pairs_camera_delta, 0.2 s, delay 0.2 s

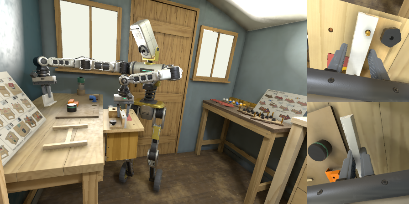R -662 -38 930, 5 98 21, -96 10 -27, 11. L -183 78 893, -9 97 23, -95 -1 -33, 42. Base. Camera 1251, 10 -96 -25

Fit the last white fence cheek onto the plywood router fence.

R: position x=+94 y=-10 z=-34 rotation rx=-0.7 ry=+9.6 rz=-14.8 grip=-11 | L: position x=+3 y=-26 z=-6 rotation rx=+0.7 ry=-0.3 rz=+1.2
